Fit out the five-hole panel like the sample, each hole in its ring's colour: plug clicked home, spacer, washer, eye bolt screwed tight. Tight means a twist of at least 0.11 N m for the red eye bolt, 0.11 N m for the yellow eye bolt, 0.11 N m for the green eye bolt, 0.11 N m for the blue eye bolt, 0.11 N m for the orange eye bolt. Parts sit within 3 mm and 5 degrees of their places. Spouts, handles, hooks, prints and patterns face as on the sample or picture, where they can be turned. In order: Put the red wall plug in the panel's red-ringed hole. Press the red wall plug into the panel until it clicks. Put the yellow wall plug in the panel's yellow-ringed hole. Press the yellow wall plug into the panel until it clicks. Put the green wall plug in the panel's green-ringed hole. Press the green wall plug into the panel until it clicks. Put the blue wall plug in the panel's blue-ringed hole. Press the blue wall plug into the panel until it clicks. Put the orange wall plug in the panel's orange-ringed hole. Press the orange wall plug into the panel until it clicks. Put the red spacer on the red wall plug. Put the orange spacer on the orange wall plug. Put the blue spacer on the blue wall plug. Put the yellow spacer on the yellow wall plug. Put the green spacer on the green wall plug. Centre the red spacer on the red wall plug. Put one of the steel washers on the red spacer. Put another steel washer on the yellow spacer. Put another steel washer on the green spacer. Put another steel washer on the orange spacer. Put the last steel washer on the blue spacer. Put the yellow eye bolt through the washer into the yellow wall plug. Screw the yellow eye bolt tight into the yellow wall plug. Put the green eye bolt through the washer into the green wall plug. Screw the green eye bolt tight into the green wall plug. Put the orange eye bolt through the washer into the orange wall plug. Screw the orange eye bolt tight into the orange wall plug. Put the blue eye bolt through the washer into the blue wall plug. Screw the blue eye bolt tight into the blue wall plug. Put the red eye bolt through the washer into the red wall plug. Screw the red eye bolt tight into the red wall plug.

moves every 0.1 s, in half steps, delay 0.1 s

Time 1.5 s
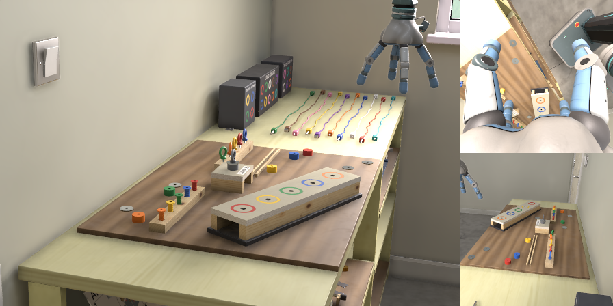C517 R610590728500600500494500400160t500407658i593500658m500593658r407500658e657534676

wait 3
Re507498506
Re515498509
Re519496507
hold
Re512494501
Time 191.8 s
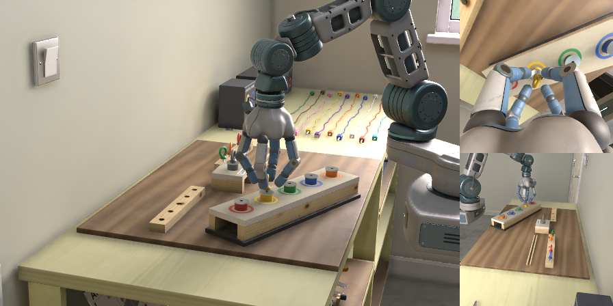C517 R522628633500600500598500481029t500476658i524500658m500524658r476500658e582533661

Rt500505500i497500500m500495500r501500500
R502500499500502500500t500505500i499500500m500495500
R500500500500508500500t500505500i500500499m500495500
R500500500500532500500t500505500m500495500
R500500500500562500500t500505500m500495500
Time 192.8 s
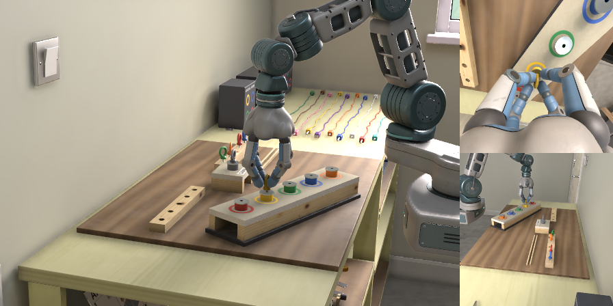C517 R522627633500600500551501414005t500489658i523500657m500512658r477500658e582532661

R500500500500612500500t500507495i488500495m500489493r512500495e501504502
R500500500500612500500i489500495m500489493r511500495
R501498502500612500500
R500498500500612500500r509500496
R500498500500612500500m500491495
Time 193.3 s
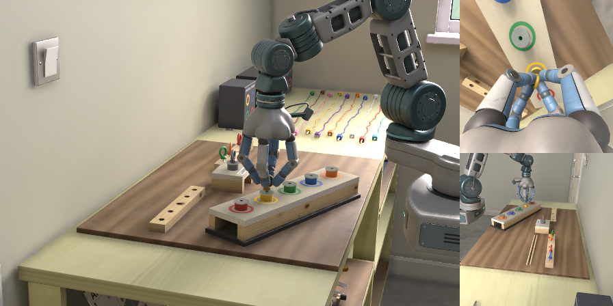C517 R522628633500600501452501412001t500490656i520500656m500510656r481500656e582532661

R500498500498612501500
R500498500500610500500
R502498499500610500500
R500498500500612500500
R500498500500612500500e502504504
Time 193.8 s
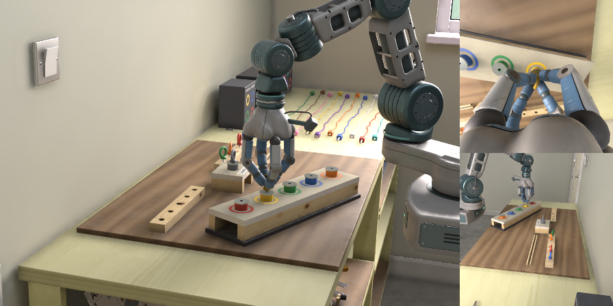C517 R522628633500600500400500497002t500490656i520500656m500511656r481500656e581531660

R500498500500612500500
R500498500499612503500
R500498500500612500500
R500498500500612500500
R500498500500612500500
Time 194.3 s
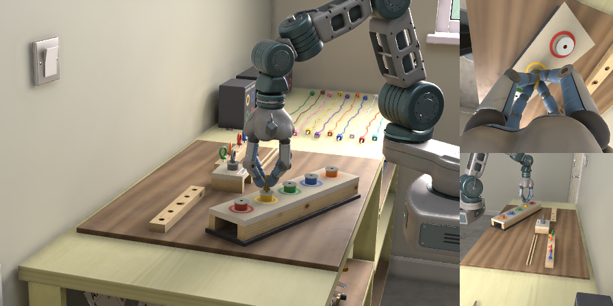C517 R522628633501600500456500590002t500490656i520500656m500511656r481500656e581532660

R500498500499612503500
R500498500501612502500
R500498500500612500500
R500498500500608500500
R500498500500596500500
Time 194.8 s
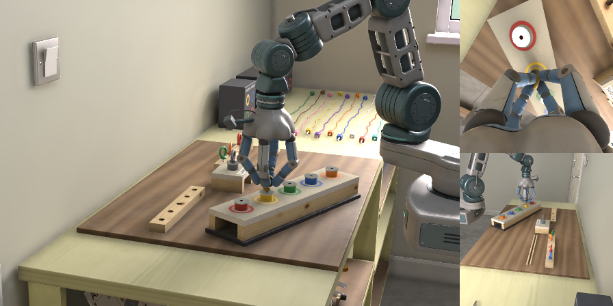C517 R522628633500600500546500589002t500490656i520500656m500511656r481500656e581531660

R500498500500576500500e502502504
R500498500500544500500
hold
R500498500t500504498i493500497m500493497r508500497
R500498500501500502500t500503499i495499498m500495498r506499498
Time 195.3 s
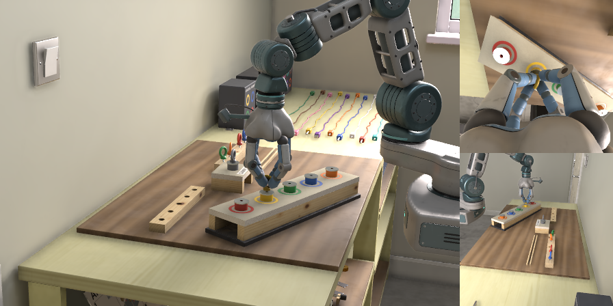C517 R522628633501600500581499559001t500490656i520500656m500511656r481500656e581531660

hold
R500498500500500500500r506499497
Rm500494497
hold
Rt500503499i495500498m500496498r505500498
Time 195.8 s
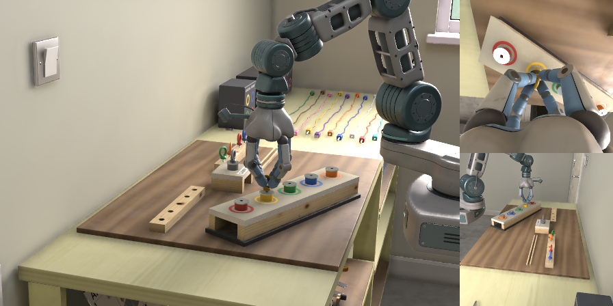C517 R522628633500600500581500558002t500490657i520500656m500511657r481500656e581531660

R500498500500498500500t500501499i498500499m500499499r502500499
R500498500500492500500t500499500i501500500m500501500r499500500
R500500500500470500500t500497500i503500500m500503500r497500500
R500500500500444500500t500495500i505500500m500505500r495500500
R500500500500418500500t500482500i514500500m500517500r486500500
R501500502500398500500t500485500i515500500m500514500r484500500
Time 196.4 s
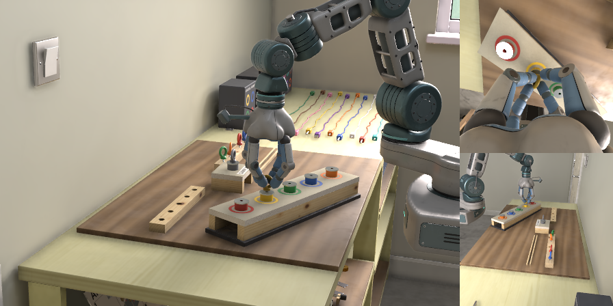C517 R522628633500600500560500580010t500486657i524500657m500515657r477500657e581531660

R501500502500390500500i508500500r491500500
R500500500500388500500i499500500r501500500
R500500500500388500500i493500500r507500500
R500500500500390500500r506500501
R500498500500390500500
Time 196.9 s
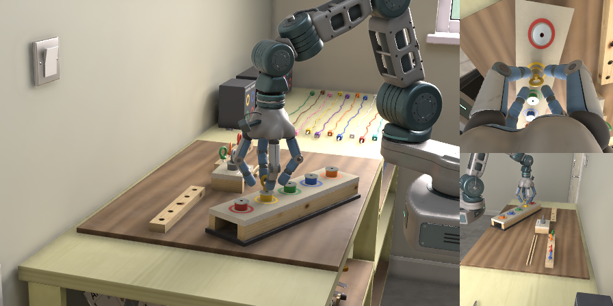C517 R522628633500600500463500593037t500472657i531500657m500528657r470500657e582531660

R500498500500388500500
R500500500500388500500r501500500
R500500500502388499500
R500500500502388499500e498508501
R502500499500390500500
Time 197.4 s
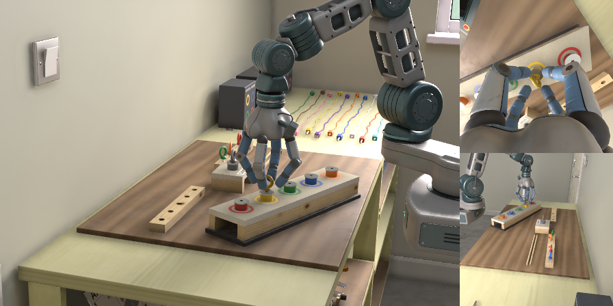C517 R522628633500600500401500515037t500472657i529500657m500528657r472500658e582532661

R503500501500390500500
R500500500500388500500
R499500498500388500500
R500500500500388500500
R500500500502388499500
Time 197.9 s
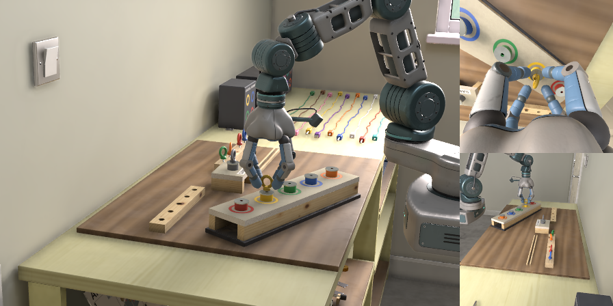C517 R522628633500600500437500422037t500472657i529500657m500528657r472500657e582532661

R500500500502390499500
R500500500500390500500
R500500500500388500500
R500500500500388500500
R500500500500388500500
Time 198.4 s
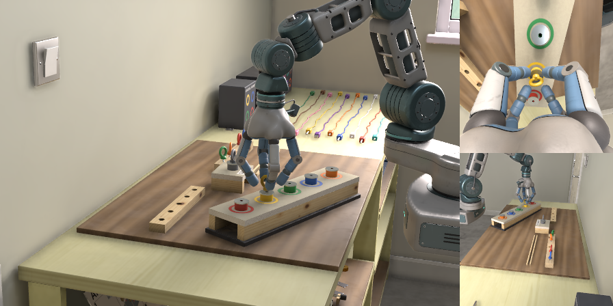C517 R523628633500600500535500406037t500472657i529500657m500528657r472500657e582532661

R500500500500390500500e504506505
R500500500500390500500
R501500502500388500500
R500500500500392500500t500504500i496500500m500496500r505500500
R500500500500408500500
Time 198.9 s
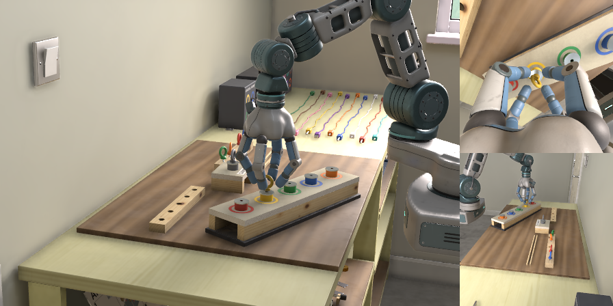C517 R522628633500600500598500483037t500472657i528500657m500528657r472500657e582533661

R500500500500428500500t500504500r505500500
R500500500500460500500t500504500i496500500m500496500r505500500
Rt500504500m500496500r505500500
R500500500500502500500t500504500i496500500m500496500r505500500
R500500500500510500500t500504500i496500500m500496500r505500500
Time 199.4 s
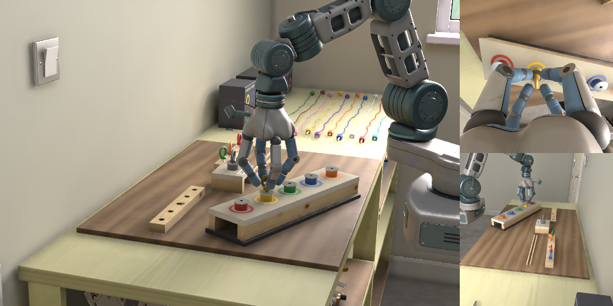C517 R522628633500600500597500526024t500479657i523500657m500522657r479500658e582533661

R500500500500530500500t500504500m500496500r505500500
R500500500500556500500t500504500i496500500m500496500r505500500
R500500500500584500500t500499500i496500500m500501500r505500500
R500500500501602502500t500499500m500501500r505500500
R501500502501610502500i496500501r503500500
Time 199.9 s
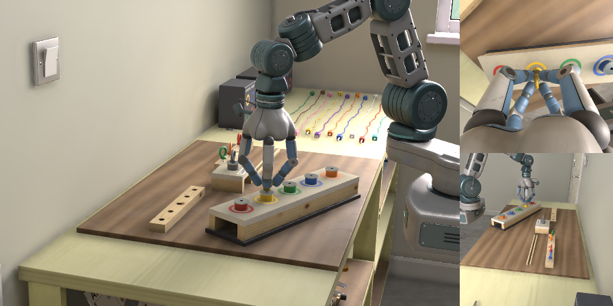C517 R522628633500600500597500476020t500481658i518500657m500519658r486500658e582532661

R501500502500612500500i496500501r500500499
R500500500500612500500i496500501e501506502
R500500500500612500500i494500500
R502500499498612501500i494500500
R500502500500612500500i496500499
